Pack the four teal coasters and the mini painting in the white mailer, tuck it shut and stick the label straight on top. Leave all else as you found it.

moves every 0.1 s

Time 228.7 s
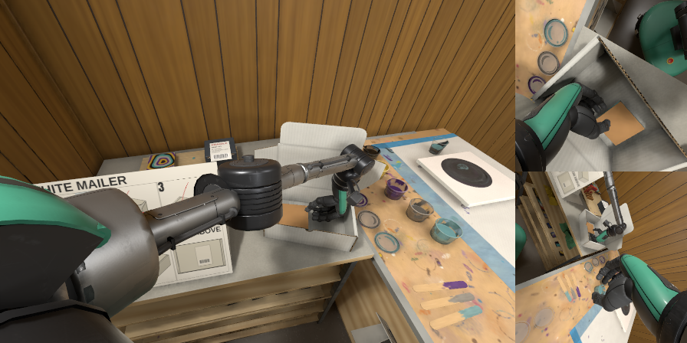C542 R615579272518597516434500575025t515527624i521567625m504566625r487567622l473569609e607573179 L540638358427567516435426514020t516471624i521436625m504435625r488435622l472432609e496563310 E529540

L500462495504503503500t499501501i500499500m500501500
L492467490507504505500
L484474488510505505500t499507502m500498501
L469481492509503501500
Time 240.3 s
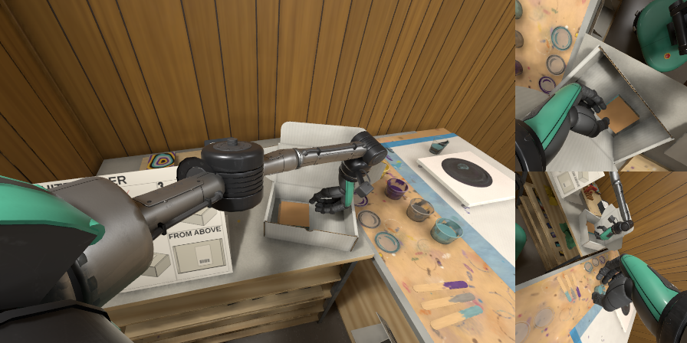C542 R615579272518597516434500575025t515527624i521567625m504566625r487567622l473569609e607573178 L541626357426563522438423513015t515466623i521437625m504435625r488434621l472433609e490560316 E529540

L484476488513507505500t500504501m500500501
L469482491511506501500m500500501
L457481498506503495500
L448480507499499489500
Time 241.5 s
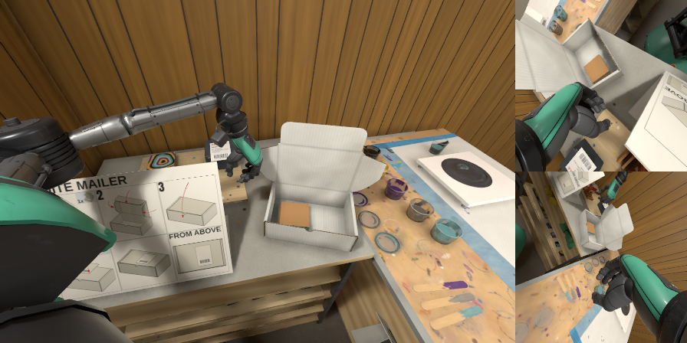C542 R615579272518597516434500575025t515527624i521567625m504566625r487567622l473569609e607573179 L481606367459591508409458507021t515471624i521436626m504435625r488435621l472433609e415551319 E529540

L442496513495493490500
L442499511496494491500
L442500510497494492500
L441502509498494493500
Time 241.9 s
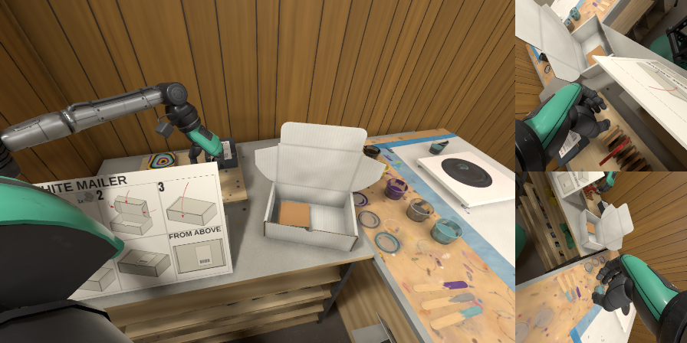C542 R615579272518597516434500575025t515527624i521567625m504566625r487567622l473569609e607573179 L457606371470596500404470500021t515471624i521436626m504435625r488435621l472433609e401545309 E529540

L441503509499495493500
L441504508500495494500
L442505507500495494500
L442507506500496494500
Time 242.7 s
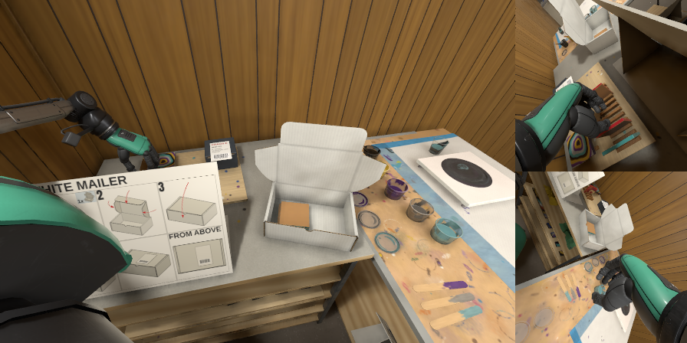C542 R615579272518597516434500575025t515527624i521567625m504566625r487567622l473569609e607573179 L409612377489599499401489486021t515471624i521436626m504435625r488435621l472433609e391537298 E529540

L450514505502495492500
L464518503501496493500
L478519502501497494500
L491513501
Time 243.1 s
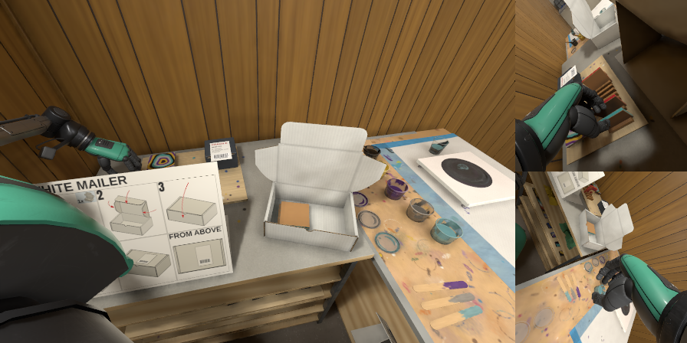C542 R615579272519597516434500575025t515527624i521567625m504566625r487567622l473569609e607573178 L396619378500600500402500481021t515471624i521436626m504435625r488435621l472433609e394543302 E529540

L497505500
hold
hold
L500509502500499500500
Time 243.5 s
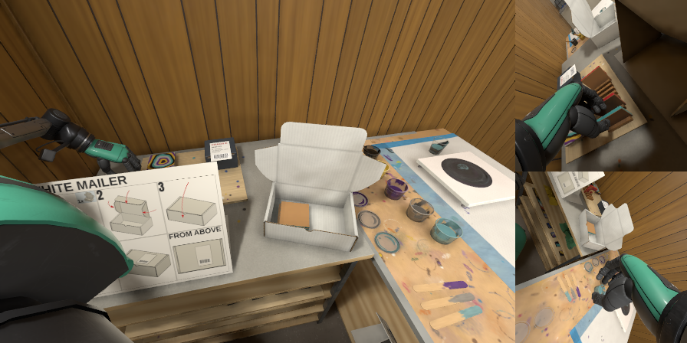C542 R615579272519597516434500575025t515527624i521567625m504566625r487567622l473569609e607573179 L396620378500600500402500481021t515471624i521436626m504435625r488435621l472433609e395544303 E529540

L500518504
L501520504
L500515503
L500508501
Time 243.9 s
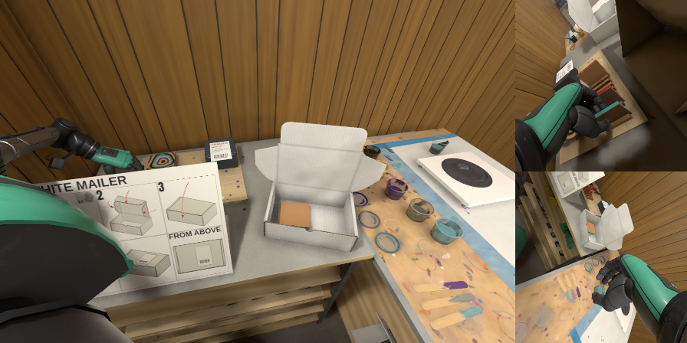C542 R615579272519597516434500575025t515527624i521567625m504566625r487567622l473569609e607573178 L396627379500600500402500480021t515471624i521436626m504435625r488435621l472433609e399550305 E529540

L500503500
hold
Lt500497500i500504500m500503500r500502500l500503500
Lt500495500i500506500m500505500r500504500l500505500
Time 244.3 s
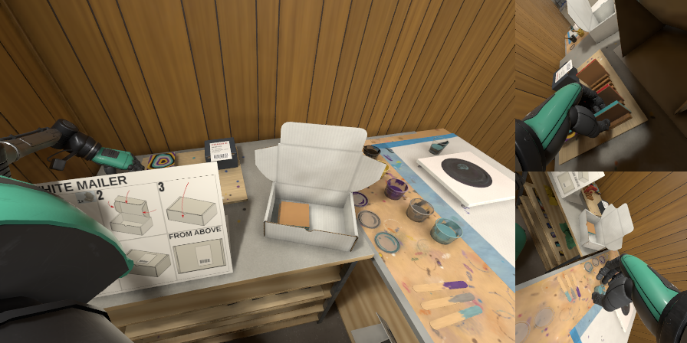C542 R615579272519597516434500575025t515527624i521567625m504566625r487567622l473569609e607573179 L396627379500600500402500480017t515470624i521438626m504437626r488436621l472434609e399551306 E529540

Lt500495500i500507500m500506500r500504500l500505500
Lt500495500i500507500m500506500r500504500l500505500
Lt500496500i500507500m500506500r500504500l500505500
Lt500495500i500507499m500506500r500504500l500505500
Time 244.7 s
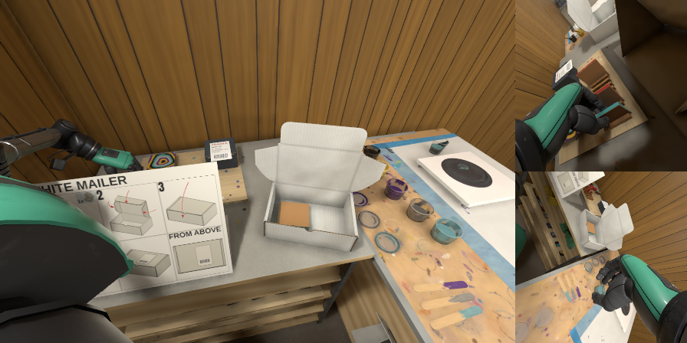C542 R615579272519597516434500575025t515527624i521567625m504566625r487567622l473569609e607573179 L396627379500600500402500480006t515465625i521445627m504444626r488441621l472441609e399550306 E529540

Lt500500499i500502499m500506500r500504500l500505500
Lt500493498i499505498m500501499r500508500l500508500
Lt501485495i499508497m500501498r500509500
Lt502479492i499511496m500503497
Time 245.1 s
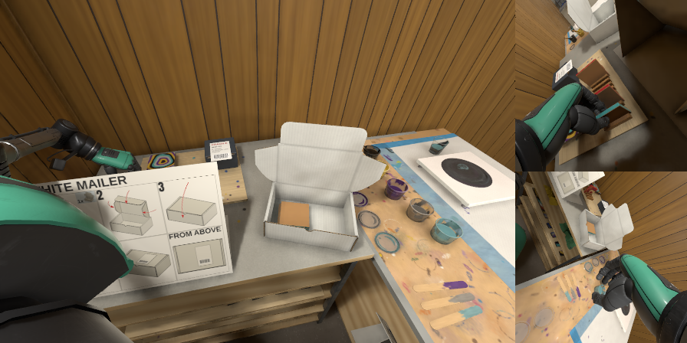C542 R615579272519597516434500575025t515527624i521567625m504566625r487567622l473569609e607573179 L396627379500600500402500480004t515466625i521447626m504446625r487448623l471449610e399550306 E529540

Lt502478492r500503499l501502499
Lt502479492r501505498
Lt502480493
hold
Ll501501500
L500499500
L500494500
L500488500
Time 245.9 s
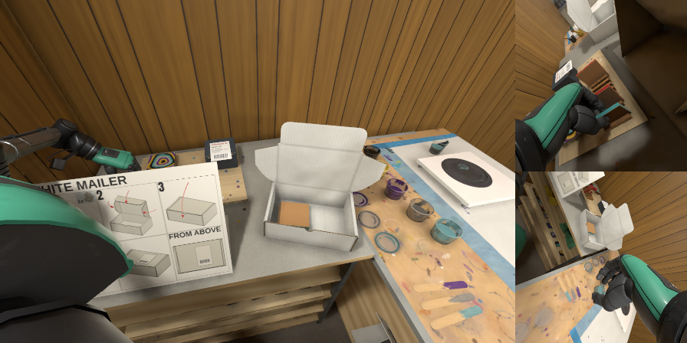C542 R615579272519597516434500575025t515527624i521567625m504566625r487567622l473569609e607573178 L396627379500600500402500481003t515465625i521447626m504446625r487448623l472448610e399550306 E529540

L499480500
L500473500
L503464501499499503500
L508458501498499506500
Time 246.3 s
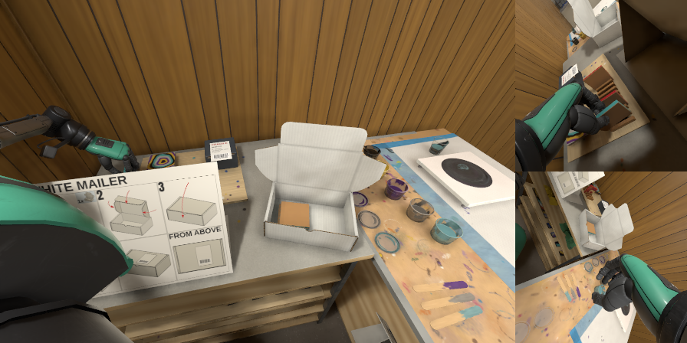C542 R615579272519597516434500575025t515527624i521567625m504566625r487567622l473569609e607573179 L396616379498600500402498480003t516464625i521446626m504447625r487449622l472450609e395544303 E529540

L520456501498501511500
L532458500499503515500i499513495m501502499r501504498l500501500
L544464498501507516500
L550472495502511514500
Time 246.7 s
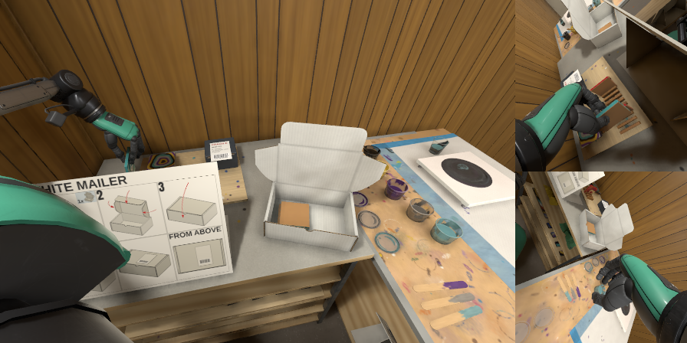C542 R615579272519597516434500575025t515527624i521567625m504566625r487567622l473569609e607573179 L407599379479598499403479484003t516464625i521446626m504447625r488449622l472450609e391535297 E529540

L554481492503514511500t500480493m500501500
L555486491504516510500
L556491489504515509500
L557494489504514508500
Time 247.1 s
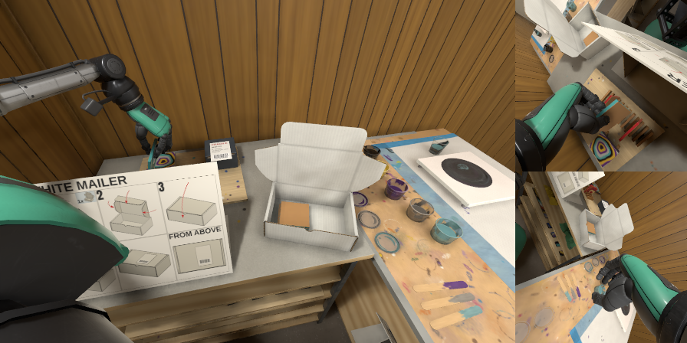C542 R615579272519597516434500575025t515527624i521567625m504566625r487567622l473569609e607573179 L430593376465593511407464503003t516464625i522445626m504446625r488449622l472450609e392535299 E529540

L557496489505512507500
L557499489505511507500t499481493m500502499e515512520
L557502489504509508500
L557504490504507508500
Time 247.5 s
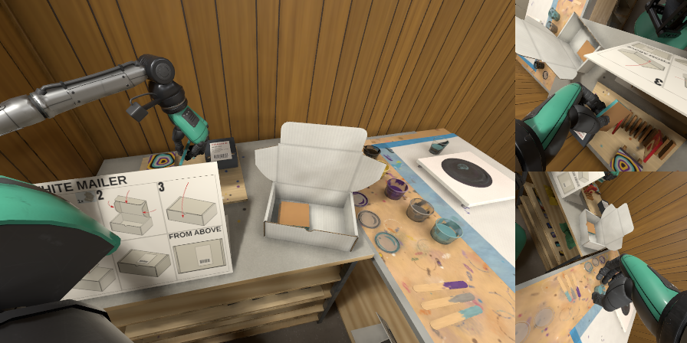C542 R615579272519597516434500575025t515527624i521567625m504566625r487567622l473569609e607573179 L453592372457587523413453515003t516464625i522445626m504446625r488449622l472450609e398541307 E529540

L556507489503504507500
L556509490502503507500
L556511490501502507500
L556512490500500507500e546516526
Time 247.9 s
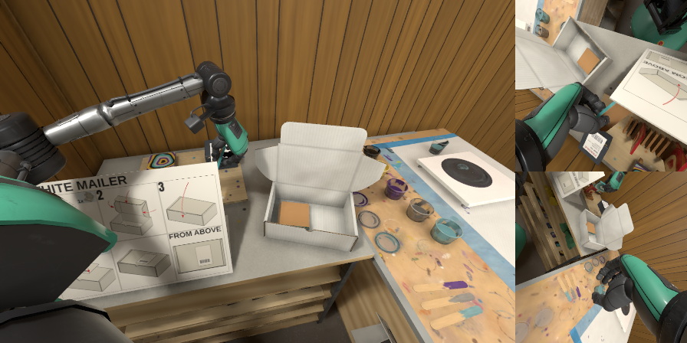C542 R615579272519597516434500575025t515527624i521567625m504566625r487567622l473569609e607573179 L477595368449581528419443517003t516464625i522445626m504446625r488449622l472451609e413549318 E529540

L555513490499499507500e549513523
L555515491499499507500
L555517491499498507500
L555517491499497506500
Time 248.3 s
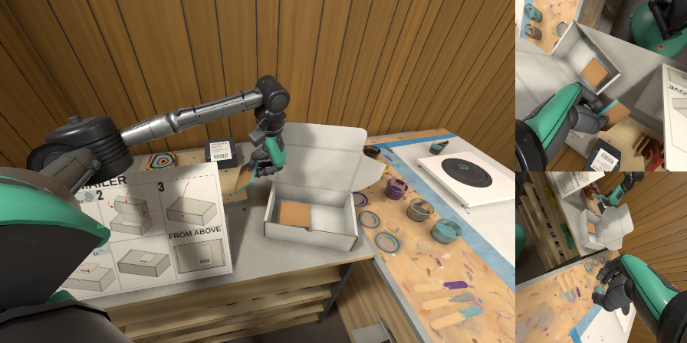C542 R615579272519597516434500575025t515527624i521567625m504566625r487567622l473569609e607573179 L499601364440576525426435516003t516464625i522445626m504446625r488449622l472451609e435555326 E529540

L554518491498496506500t498481493m500501500r500505497
L553520491498496506500
L551522492498497506500
L548523492498497506500
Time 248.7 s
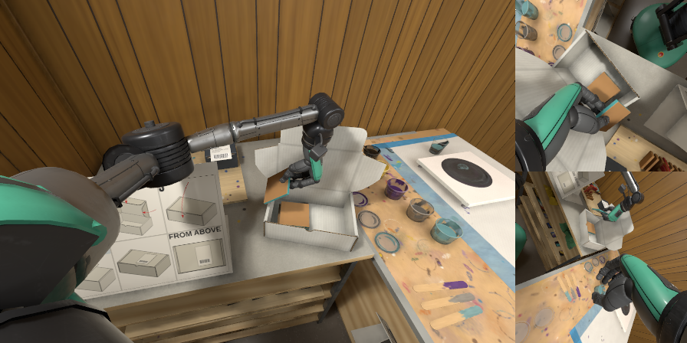C542 R615579272519597516434500575025t515527624i521567625m504566625r487567622l473569609e607573178 L521609360431570519431429515003t516464625i522445626m504446625r487450621l472451609e461559327 E529540

L535524494499498505500
L521523496500499503500
L508515499
L502505500500500499500
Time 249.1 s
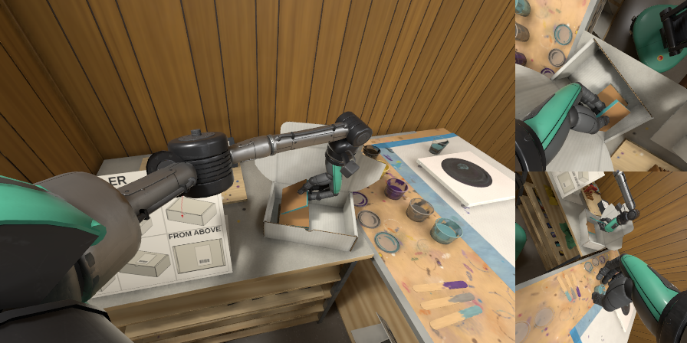C542 R614579272519597516434500575025t515527624i521567625m504566625r487567622l473569609e607573179 L532618358427566516435425514003t516464625i522445626m504446625r487450621l472451609e476560323 E529540

L499500501
hold
hold
hold
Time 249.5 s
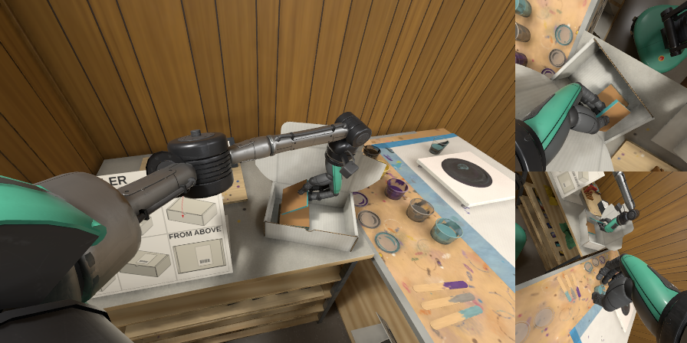C542 R615579272519597516434500575025t515527624i521567625m504566625r487567622l473569609e607573179 L532618358428567516434426514003t516464625i522445626m504446625r487450621l472451609e476560323 E529540

L500514503
L500528505
L500529503
L501521501500500500500t498486495i499510497r501504498
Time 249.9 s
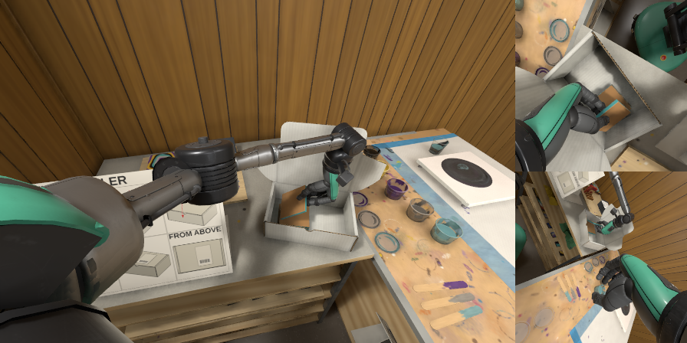C542 R615579272519597516434500575025t515527624i521567625m504566625r487567622l473569609e607573178 L532626360427567516435426514003t516464625i522445626m504446625r487450621l472451609e479563321 E529540

L501513500t499495499i500503499m500501500r500501499
L502508499t500501500i500499500m500499500r500499500l500499500
L504506499t500501500m500498500r500499500l500499500
L507507498t500501500i500498500m500497500r500498500l500498500
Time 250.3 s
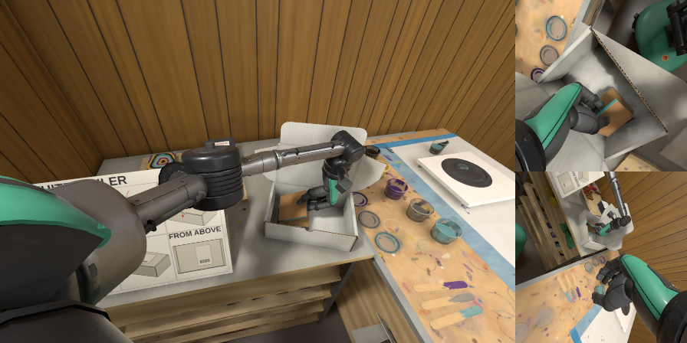C542 R615579272519597516434500575025t515527624i521567625m504566625r487567622l473569609e607573179 L533631360427567515435426514006t516466625i522444627m504445625r487448622l472449609e482564319 E529540

L508510498t500502500i500498500m500497500r500498500l500498500
L508512498t500505499i500493499m500494500r500493500l500492500
L508513499t499510499i500487500m500490500r500487500l501482500
L507512499t499507500i499491499r501489500l500486500
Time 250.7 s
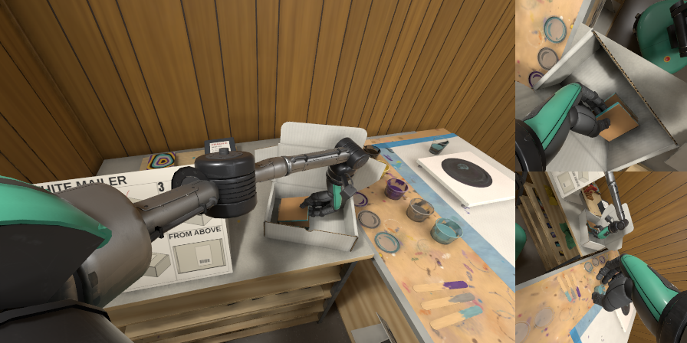C542 R615579272519597516434500575025t515527624i521567625m504566625r487567622l473569609e607573179 L536636359427567515435426514019t516471624i522436626m504438625r487441622l472439610e488565315 E529540

L507507498t499502500i499497499r501492500l501493499
L508503498t500499500l500497499
L509501498l500498500
L509500499
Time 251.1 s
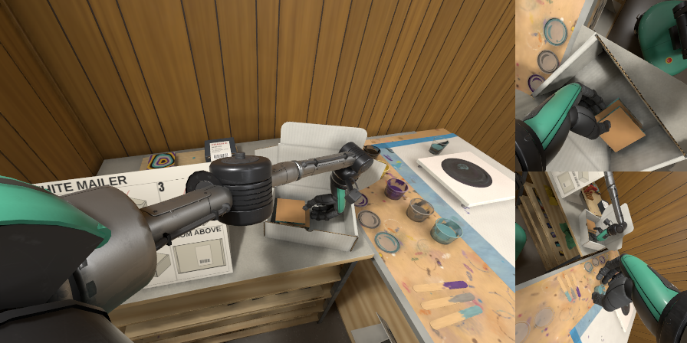C542 R615579272519597516434500575025t515527624i521567625m504566625r487567622l473569609e607573179 L539638358427567515435426514025t515474624i521434625m504433625r487433622l473431609e494564312 E529540

L506500499
hold
hold
hold
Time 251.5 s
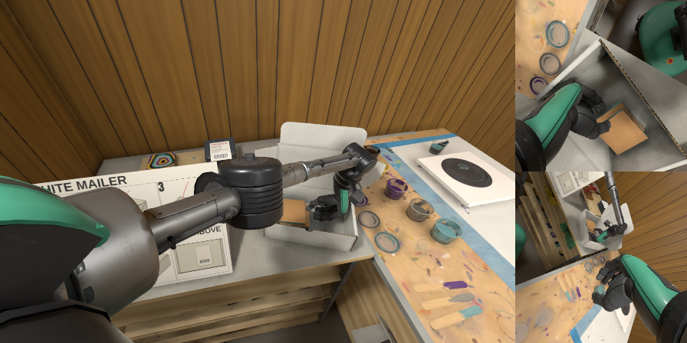C542 R615579272519597516434500575025t515527624i521567625m504566625r487567622l473569609e607573179 L541638358427567516435426514025t515474624i521433625m504433625r487433622l472430609e497563310 E529540

hold
hold
L501486499
L501473499501499500500e479491519
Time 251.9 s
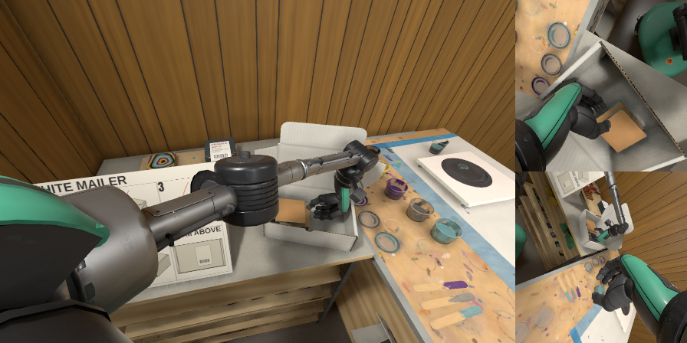C542 R614579272518597516434500575025t515527624i521567625m504566625r487567622l473569609e607573179 L541634358428567516434426514025t515474624i521433625m504433625r488433622l473430609e495563311 E529540

L496465497503498499500e466489528
L489463494504497498500
L482461491505496497500t500505500i500495500m500495500r500495500l500495500
L475459488507495497500t500510500i500489500m500489500r500489500l500490500
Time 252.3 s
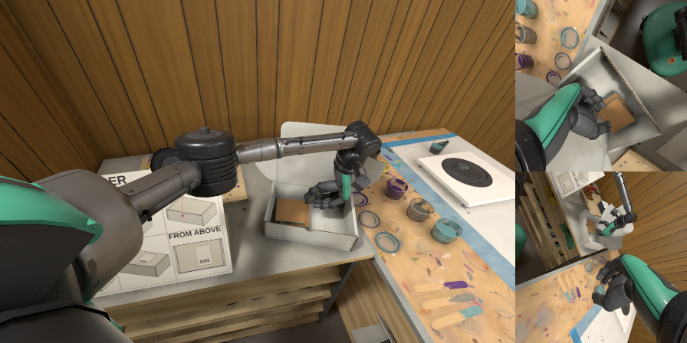C542 R615579272518597516434500575025t515527624i521567625m504566625r487567622l473569609e607573178 L536619355429568518431428506031t515476624i521430625m504430625r487429622l472427609e479559322 E529540

L468459485508495496500t500515500i500485500m500485500r500485500l501488500
L464460484509495496500t500517500i500484500m500483500r500484500l501487500
L461461485510495496500t500518500i500483500m500483500r500484500l500487498
L459462486510495495500t500517500i500484500m500483500r500483500l500488496
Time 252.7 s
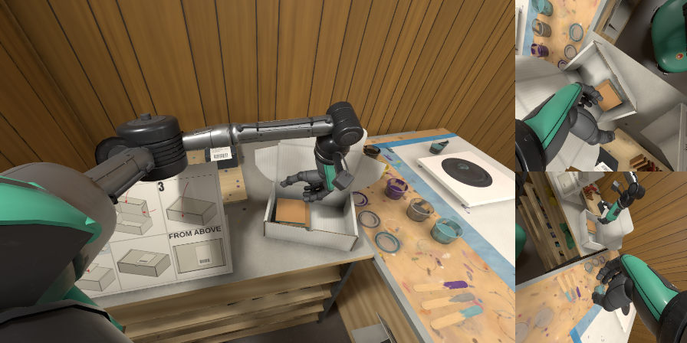C542 R615579272518597516434500575025t515527624i521567625m504566625r487567622l473569609e607573179 L522603349433570524426433492074t515498625i521408626m504408626r487408622l473410609e456556328 E529540

L456464488510494495500t500517499i500484499m500483500r500483500l499487494e447486501
L454466490510493494500t500512498i500489498l499489495e448484497
L453468492510492494500r500494500
L451471496509492493500l499494497
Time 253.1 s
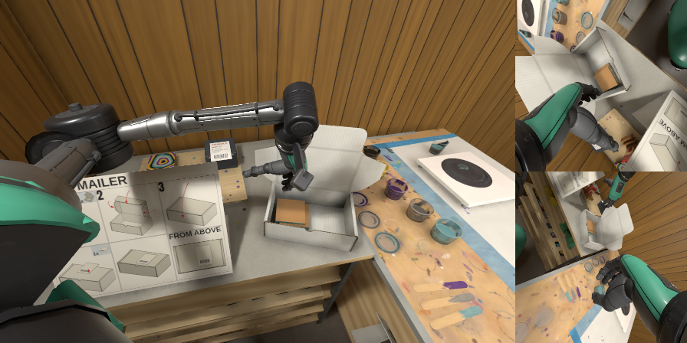C542 R615579272518597516434500575025t515527624i521567625m504566625r487567622l473569609e607573179 L503590345438573529422443475096t515512623i521395624m504394626r487393622l473401605e434550327 E529540

L450474501509491492500i500499500l499494497
L448478506508490490500
L447482511507488489500
L448487517506487488500
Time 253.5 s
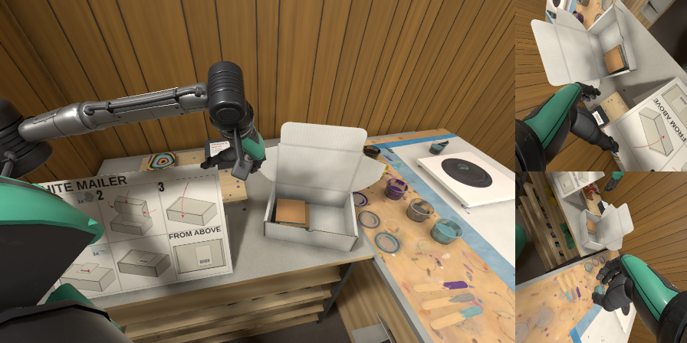C542 R615579272518597516434500575025t515527624i521567625m504566625r487567622l473569609e607573179 L482581348445579529419459457096t515512623i521394624m504394626r487393622l472396602e408543316 E529540

L450492522506487488500
L452497527505487488500
L454501530503487488500
L455504533502486487500
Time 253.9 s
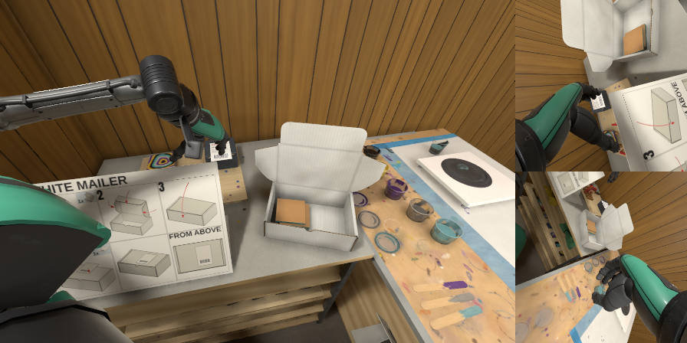C542 R615579272518597516434500575025t515527624i521567625m504566625r487567622l473569609e607573179 L462581360455586524423477441096t515513623i521394624m504394626r487393622l472395602e391534297 E529540

L457507535502486487500
L459509537502486487500e490494480
L460511537501485488500
L461512538501485488500
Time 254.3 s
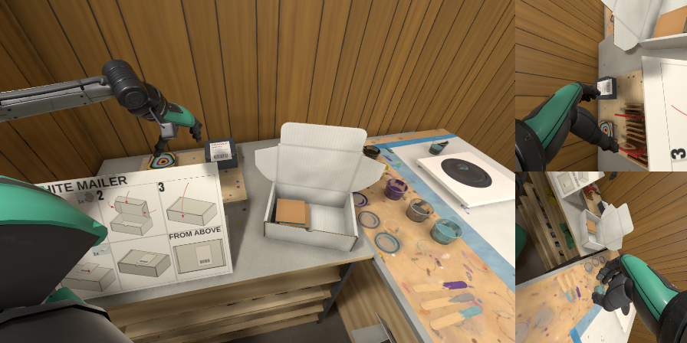C542 R615579272519597516434500575025t515527624i521567625m504566625r487567622l473569609e607573179 L445585375468593517435491425096t515513623i521394624m504394626r487393622l472395602e386531288 E529540

L462515539500485488500
L463516540500485488500
L465518540500485489500
L465520540500484490500
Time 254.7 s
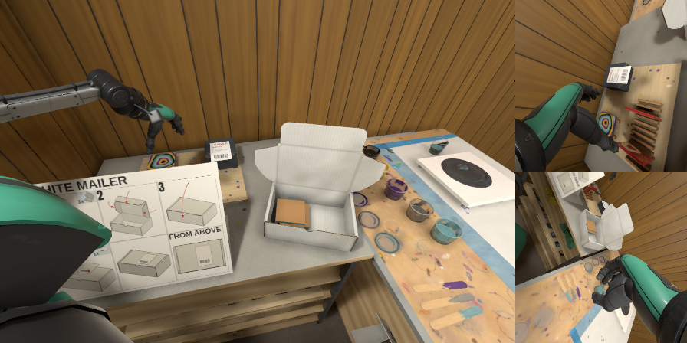C542 R615580272519597516434500575025t515527624i521567625m504566625r487567622l473569609e607573179 L430592391481597511452501412096t515513623i521394624m504394626r487393622l472395602e387532290 E529540

L467521540499484490500
L467522540499483491500
L469524539499483492500
L470527538499483493500
